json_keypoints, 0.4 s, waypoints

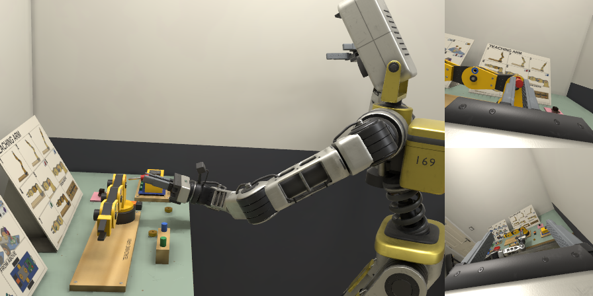R 271 -296 526, 76 64 -7, 59 -74 -31, 110. L 645 243 142, 83 49 26, 51 -86 0, 15. Base. Camera -104 1375 582, 41 -88 -24, -90 -43 7
{"right": {"points": [178.9, -372.7, 534.5, 232.2, -247.6, 546.5, 309.2, -344.0, 505.6]}, "left": {"points": [545.8, 183.9, 111.2, 654.2, 228.4, 142.4, 636.4, 258.2, 142.4]}, "base": [0.0, 0.0, 0.000]}

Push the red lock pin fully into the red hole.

{"left": {"points": [561.4, 192.8, 90.0, 661.8, 240.8, 136.2, 651.2, 258.5, 136.2]}}
